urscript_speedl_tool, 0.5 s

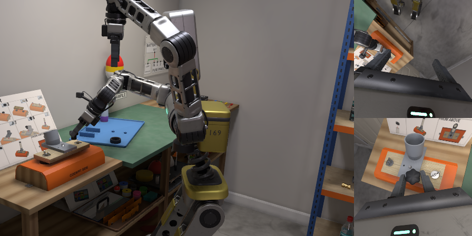R -388 523 1506, -61 79 1, 1 0 100, 38. L -192 182 1270, 0 100 0, 10 0 -100, 110. Base. Camera 696, 2 28 96, 100 -7 0

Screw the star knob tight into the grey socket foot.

speedl(in_tool([-0.001, -0.024, 0.011, 0.04, 0.00, -0.06]), a=5) # right
rq_move(189) # right
speedl(in_tool([0.000, 0.000, 0.000, 0.00, 0.00, 0.00]), a=5) # left
rq_move(0) # left
set_base([0.000, 0.000, 0.000])
